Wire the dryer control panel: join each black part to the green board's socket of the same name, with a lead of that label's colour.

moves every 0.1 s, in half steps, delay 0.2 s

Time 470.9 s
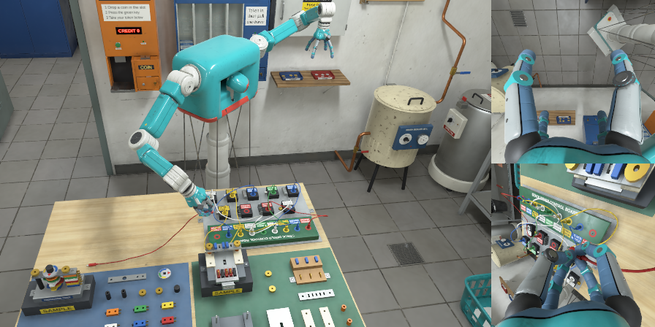C537 R476766528550586508415547525002t500497620i513500621m500513621r495500622e402726578 L601682736500600500442500419126t500573623i573500623m500427623r427500623e578662796

R544500558459462521500
R543500556461464520500
R542502554460464518500
R540504555458462519500
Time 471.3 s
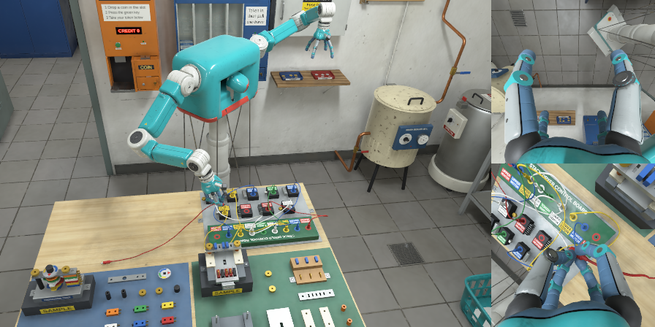C537 R485767541536593492407535485002t500497620i513500621m500513621r494500622e402725578 L600682736500600500442500419126t500573623i573500623m500427623r427500623e579662796

R539506554459462521500
R538508552459462521500
R538514552458462519500
R538518552460464518500
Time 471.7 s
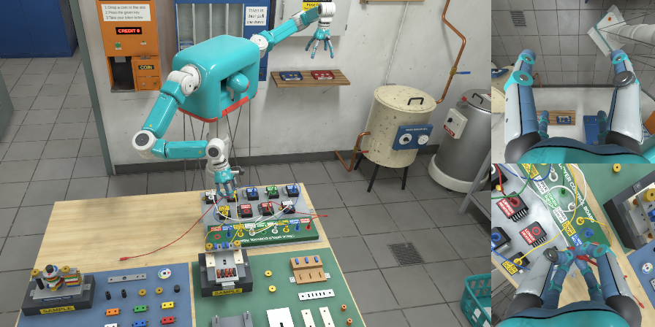C537 R494769552527592471413510451002t500498620i513500621m500513621r494500622e408726575 L600682736500600500442500419126t500573623i573500623m500427623r427500623e579662796

R537524550459464521500e549522498
R536532548459464521500e549524502
R534544545458462519500e545530511
R529558539460464518500e539534517
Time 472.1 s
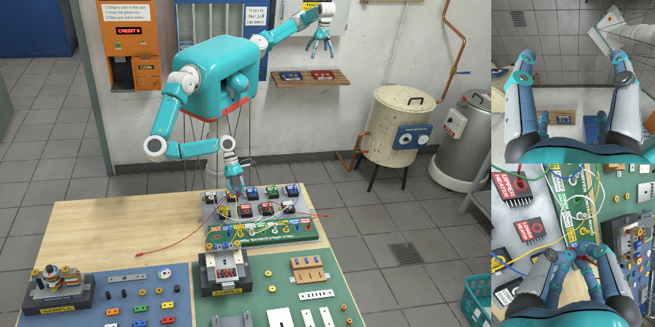C537 R503775563525583450432479430002t500498620i513500621m500513621r494500622e419731575 L600682736500600500442500419126t500573623i573500623m500427623r427500623e578662796

R523574533464468518500e533536523
R516584525471474514500e526536527
R508574514483484507500e515528523
R503554505e508520518
